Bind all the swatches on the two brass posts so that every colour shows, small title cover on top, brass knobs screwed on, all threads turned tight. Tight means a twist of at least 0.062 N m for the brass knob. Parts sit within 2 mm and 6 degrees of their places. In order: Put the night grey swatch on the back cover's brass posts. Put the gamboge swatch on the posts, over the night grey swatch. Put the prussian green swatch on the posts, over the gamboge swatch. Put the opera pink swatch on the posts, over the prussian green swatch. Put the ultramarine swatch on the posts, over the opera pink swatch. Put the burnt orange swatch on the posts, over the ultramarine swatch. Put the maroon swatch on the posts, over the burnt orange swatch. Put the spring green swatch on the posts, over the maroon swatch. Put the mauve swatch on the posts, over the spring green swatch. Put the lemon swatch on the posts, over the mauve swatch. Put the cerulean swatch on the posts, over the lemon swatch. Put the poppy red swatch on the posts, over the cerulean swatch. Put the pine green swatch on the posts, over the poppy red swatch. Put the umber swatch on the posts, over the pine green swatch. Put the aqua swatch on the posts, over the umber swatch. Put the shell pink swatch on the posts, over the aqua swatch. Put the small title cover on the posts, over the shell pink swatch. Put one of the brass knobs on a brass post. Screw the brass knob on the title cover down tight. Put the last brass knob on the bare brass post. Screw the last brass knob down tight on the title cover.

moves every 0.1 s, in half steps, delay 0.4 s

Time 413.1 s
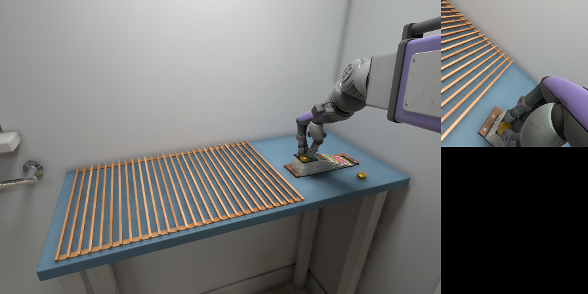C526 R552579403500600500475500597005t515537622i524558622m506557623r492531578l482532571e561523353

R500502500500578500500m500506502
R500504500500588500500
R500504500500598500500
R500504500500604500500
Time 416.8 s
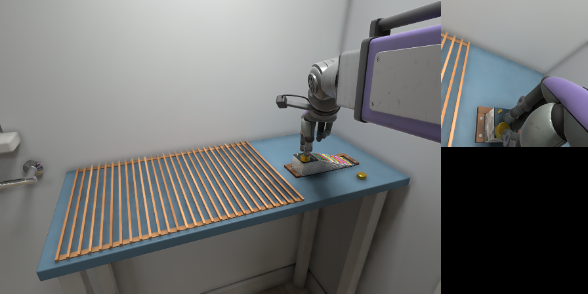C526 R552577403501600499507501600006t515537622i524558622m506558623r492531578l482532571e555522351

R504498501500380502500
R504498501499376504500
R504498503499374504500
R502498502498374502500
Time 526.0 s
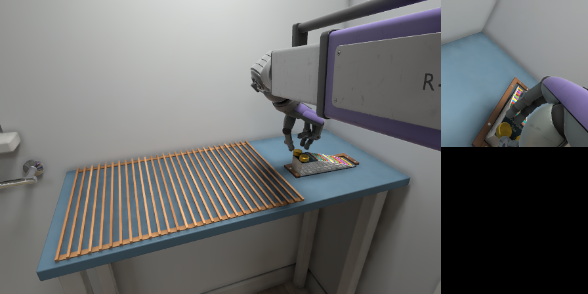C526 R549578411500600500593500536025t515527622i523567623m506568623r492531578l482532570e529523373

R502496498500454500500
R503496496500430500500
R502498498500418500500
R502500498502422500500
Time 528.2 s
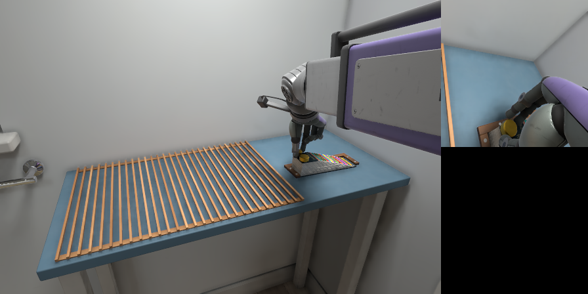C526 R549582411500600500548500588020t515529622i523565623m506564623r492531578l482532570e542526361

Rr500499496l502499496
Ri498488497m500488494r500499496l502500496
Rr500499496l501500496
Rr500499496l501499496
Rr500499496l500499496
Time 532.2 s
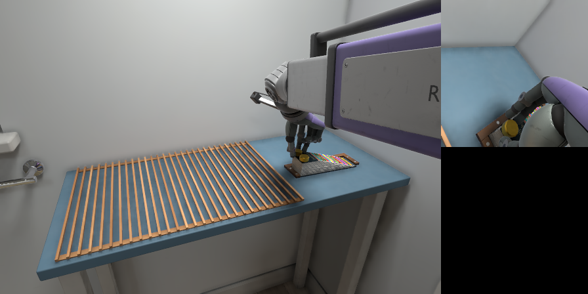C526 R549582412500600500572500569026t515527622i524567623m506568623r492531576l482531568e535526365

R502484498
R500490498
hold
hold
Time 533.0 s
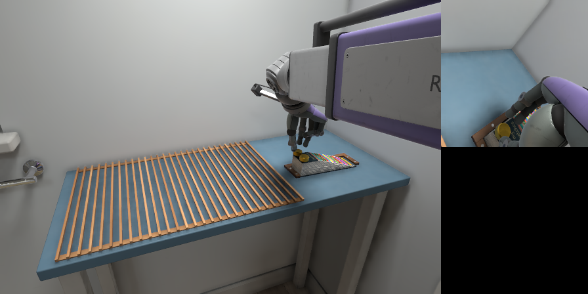C526 R549578411500600500572500569026t515527622i524567623m506568623r492532578l482532570e535523365

R535434486500492500500t500489500i500511500m500511500
R559434473500492500500t500489500i500511500m500511500
R577442464500492500500t500489500i500511500m500511500
R584452461500492500500t500491500i500508500m500508500
R579460465500492500500
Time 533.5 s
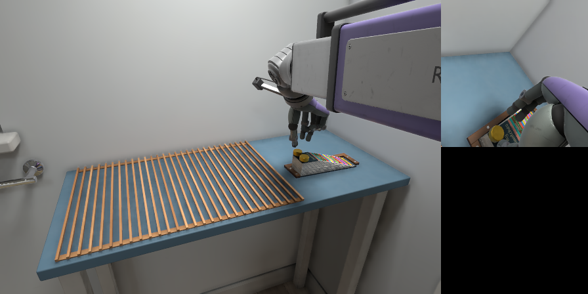C526 R551571411500600500571500570042t515519622i524576623m506577623r492532578l482532570e539515363

R562470472500494500500
R544480481
R522490490
hold
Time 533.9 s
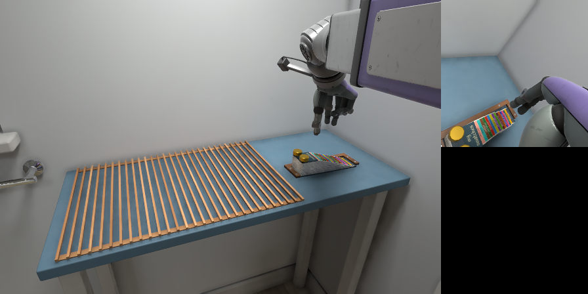C526 R563561405500600500567500574065t514507622i524588623m506588623r492532578l482532570e549509357

hold
hold
hold
hold
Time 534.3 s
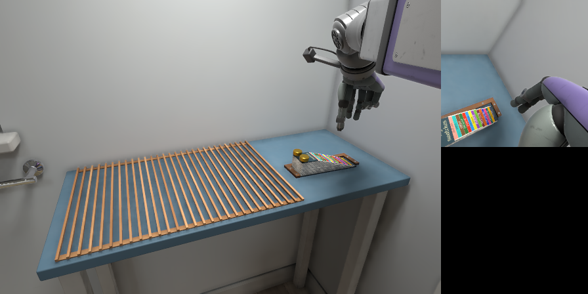C526 R572557401500600500565500576069t514505622i524589623m506590623r492532578l482532570e557505352

hold
R500498498500498500500
hold
hold
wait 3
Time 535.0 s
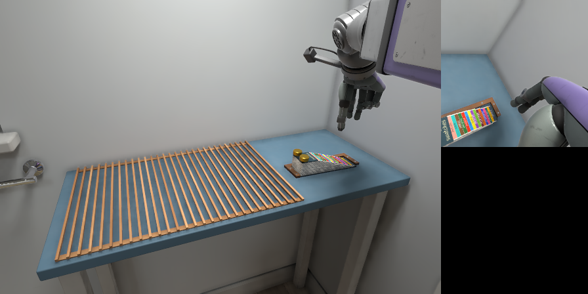C526 R572556401500600500565500576069t514505622i524589623m506590623r492532578l482532570e557505352

hold
hold
hold
hold
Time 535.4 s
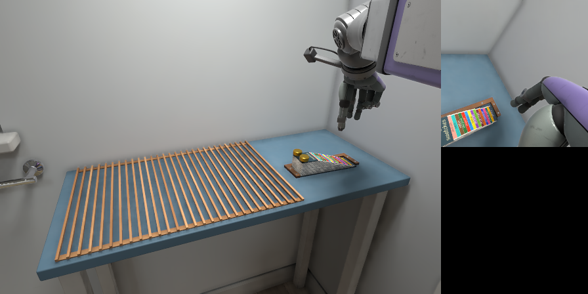C526 R572556401500600500565500576069t514505622i524589623m506590623r492532578l482532570e557505352

hold
hold
hold
hold
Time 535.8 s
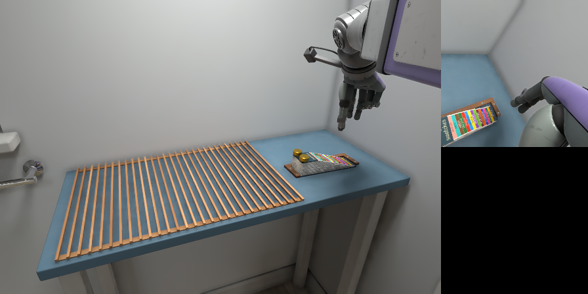C526 R572556401500600500565500576069t514505622i524589623m506590623r492532578l482532570e557505352

done
